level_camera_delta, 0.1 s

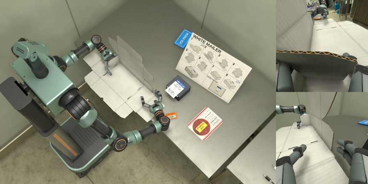R 8 1818 762, -35 27 90, 93 -1 37, 81, tips 0 -51 146, 12 48 147, -12 48 147. L -209 1846 985, 61 42 -67, -78 18 -60, 111, tips 0 65 145, 12 -64 146, -12 -63 146. Base. Camera 2672, -3 92 40, 100 4 0

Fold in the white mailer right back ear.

R488504532500499500504t500500500i500503500m500503500 L499510497503499499497t500498500i500503501m500499500 B500500500
